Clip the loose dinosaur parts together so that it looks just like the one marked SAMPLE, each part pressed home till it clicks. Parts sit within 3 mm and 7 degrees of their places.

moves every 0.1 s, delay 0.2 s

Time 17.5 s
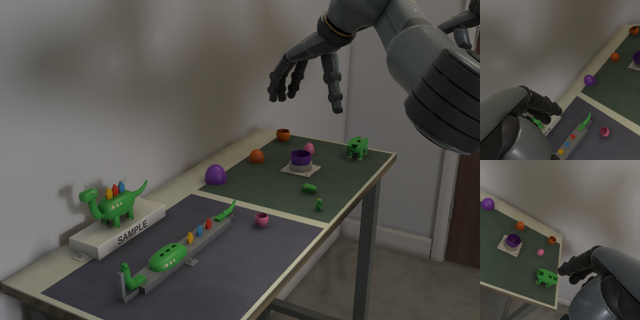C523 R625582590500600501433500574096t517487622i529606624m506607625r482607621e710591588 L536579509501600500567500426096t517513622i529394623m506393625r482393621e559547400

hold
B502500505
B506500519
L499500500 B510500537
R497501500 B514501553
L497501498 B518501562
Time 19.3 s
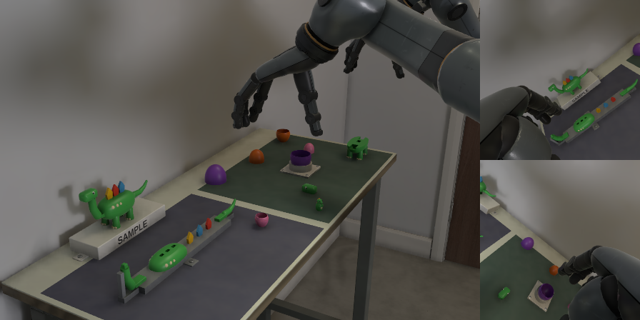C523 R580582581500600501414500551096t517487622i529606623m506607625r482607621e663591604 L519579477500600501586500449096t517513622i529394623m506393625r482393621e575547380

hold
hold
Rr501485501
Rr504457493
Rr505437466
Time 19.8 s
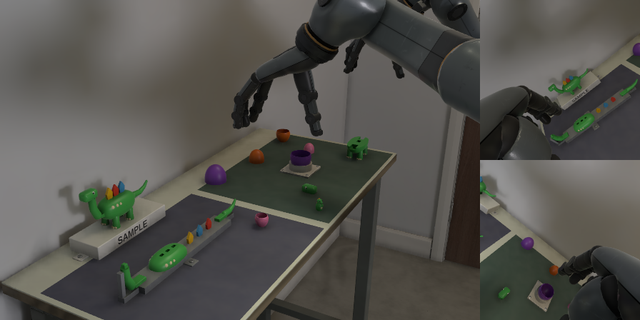C523 R581582581500600501414500551096t517487622i529606623m506607625r482607621e663591604 L520579477500600501586500449096t517513622i529394623m506393625r482393621e575547380

Rr503449449
Rr501475456
hold
Rr500500492
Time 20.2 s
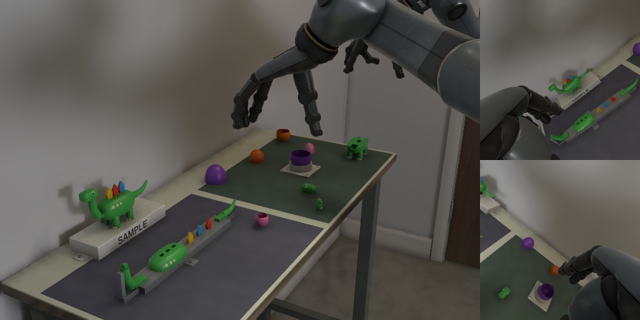C523 R581582581500600501414500551096t517487622i529606623m506607625r487541582e663591604 L520579477500600501586500449096t517513622i529394623m506393625r482393621e575547380

R500501500t500501501i500499501m500498500r500501496
R495508500500494500500t500507502i499493501m500493500e510498501
R489518501500486500500t500511502i499489501m500488500e516499500
R486526502500482500500t500510501i499486501m500488500r500500499e516508498
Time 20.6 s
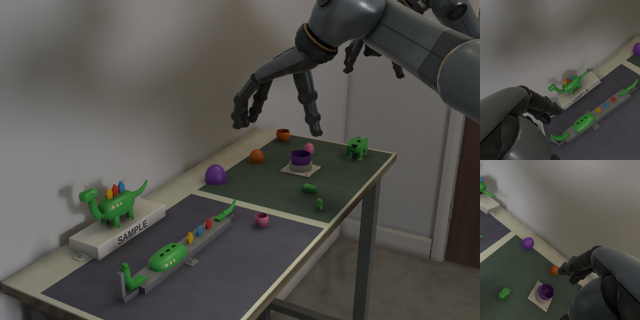C523 R580582581500600501413500550096t517488622i529605624m506606625r487540568e664591604 L519579477500600501586500449096t517513622i529394623m506393625r482393621e575547380

R484530502500479501500t500511500i499488500m500488500e510516495
R483530502500478501500t500510500i499488500m500488500e504521493
R483530501500478500500t500511500i499489500m500488500e499522492
R483530500500479500500t500513500i499488500m500488500e497520492
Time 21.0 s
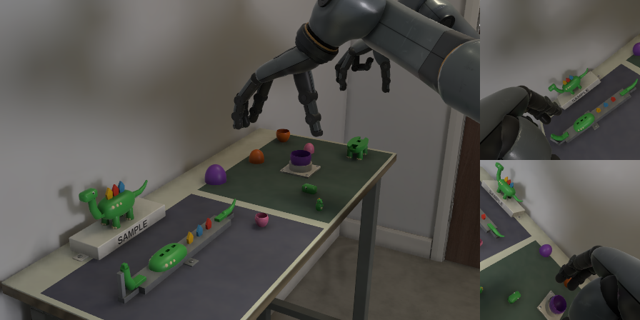C523 R574594582500600501403500522073t517501624i527589625m506591625r487541567e669597603 L520579477500600501586500449096t517513622i529394623m506393625r482393621e575547380

R483531501500479501500t500511500i499490500m500489500
R483530501500479501500t500510500i500495500m500495500
R483530501500479500500t500502500i500497500m500496500
R483530501500478500500t500502500m500498500
